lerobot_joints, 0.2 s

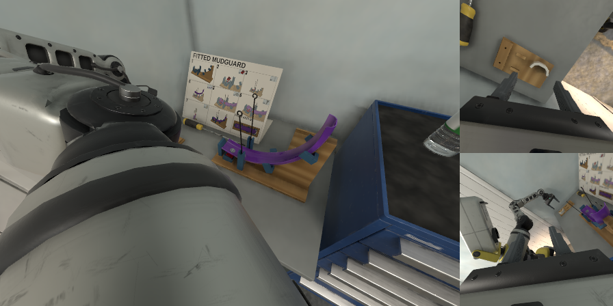R joints 102 24 -82 70 -9 85 148, 395 26 1243, -62 76 -22, 68 37 -63, 50. L joints 66 141 -101 105 -71 60 -86, 44 592 893, 7 -7 -99, -67 -74 0, 74. Torso joints 398. Base. Head 60 48. Camera 79 68 1269, 33 58 -74, 87 -50 0
{"right_j1.pos": 101.5, "right_j2.pos": 23.8, "right_j3.pos": -81.7, "right_j4.pos": 70.3, "right_j5.pos": -9.0, "right_j6.pos": 85.2, "right_j7.pos": 147.6, "right_grip.pos": 46, "left_j1.pos": 66.1, "left_j2.pos": 140.7, "left_j3.pos": -100.6, "left_j4.pos": 105.0, "left_j5.pos": -70.6, "left_j6.pos": 60.3, "left_j7.pos": -86.4, "left_grip.pos": 67, "t1.pos": 397.9, "forward.pos": 0.0, "left.pos": 0.0, "turn_left.pos": 0.0, "pan.pos": 60.1, "tilt.pos": 48.0}

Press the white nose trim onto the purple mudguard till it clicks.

{"right_j1.pos": 101.5, "right_j2.pos": 24.3, "right_j3.pos": -81.6, "right_j4.pos": 70.8, "right_j5.pos": -9.0, "right_j6.pos": 85.3, "right_j7.pos": 147.7, "right_grip.pos": 46, "left_j1.pos": 69.0, "left_j2.pos": 139.8, "left_j3.pos": -104.0, "left_j4.pos": 102.8, "left_j5.pos": -71.1, "left_j6.pos": 61.3, "left_j7.pos": -101.7, "left_grip.pos": 67, "t1.pos": 397.9, "forward.pos": 0.0, "left.pos": 0.0, "turn_left.pos": 0.0, "pan.pos": 60.0, "tilt.pos": 48.0}
